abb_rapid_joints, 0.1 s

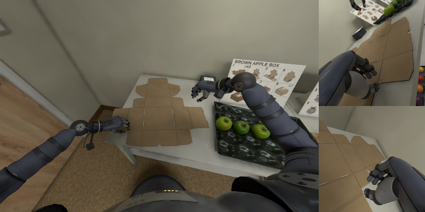R joints 24 56 -13 120 67 -70 6, 506 -257 192, 11 13 -99, 85 50 16, 16, tips 15 31 125, 21 62 125, 4 62 125, -12 62 122, -28 65 109. L joints 18 57 -41 108 101 -39 -58, 443 156 34, 13 -35 -93, -31 87 -37, 16, tips 15 -31 124, 21 -62 125, 4 -62 125, -12 -63 122, -28 -65 109. Torso joints 661. Camera 126 -9 608, 64 -7 -77, -12 -99 0
T_ROB_R: MoveAbsJ [23.8,55.9,-13.3,119.6,66.6,-70.0,5.9], vmax, fine, tool0;
T_ROB_R: g_MoveTo 15.8;
T_ROB_R: Set_thumb [14.9,31.4,124.6];
T_ROB_R: Set_index [21.0,62.1,125.0];
T_ROB_R: Set_middle [4.0,62.4,125.0];
T_ROB_R: Set_ring [-12.5,62.4,121.8];
T_ROB_R: Set_little [-27.8,64.8,109.2];
T_ROB_L: MoveAbsJ [18.3,56.5,-41.2,107.7,100.9,-39.4,-58.3], vmax, fine, tool0;
T_ROB_L: g_MoveTo 15.5;
T_ROB_L: Set_thumb [15.3,-31.4,124.3];
T_ROB_L: Set_index [20.9,-61.8,125.5];
T_ROB_L: Set_middle [4.1,-62.1,125.3];
T_ROB_L: Set_ring [-12.4,-62.9,121.7];
T_ROB_L: Set_little [-27.6,-64.9,109.3];
Set_torso [660.8];

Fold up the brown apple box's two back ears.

T_ROB_R: MoveAbsJ [24.3,52.6,-15.3,110.4,73.0,-64.7,-10.4], vmax, fine, tool0;
T_ROB_R: g_MoveTo 15.9;
T_ROB_R: Set_thumb [15.0,31.4,124.6];
T_ROB_R: Set_middle [4.1,61.8,124.4];
T_ROB_R: Set_little [-27.7,65.0,109.3];
T_ROB_L: MoveAbsJ [18.3,56.6,-41.2,107.7,100.9,-39.4,-58.2], vmax, fine, tool0;
T_ROB_L: g_MoveTo 15.4;
T_ROB_L: Set_thumb [15.3,-31.3,124.4];
T_ROB_L: Set_index [20.9,-62.8,125.6];
T_ROB_L: Set_middle [4.1,-61.6,125.5];
T_ROB_L: Set_ring [-12.4,-63.1,121.8];
